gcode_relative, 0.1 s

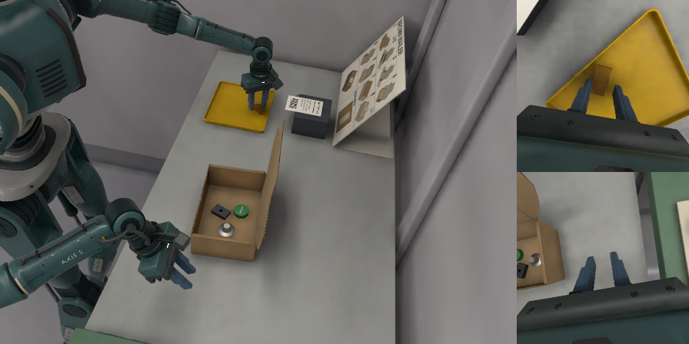R 430 -281 128, 53 0 -85, -2 -100 -1, 26. L 522 452 25, 1 0 -100, -86 -51 -1, 36. Base. Camera 552 -803 1016, 0 69 -72, 99 9 8

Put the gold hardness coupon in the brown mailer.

G4 P0
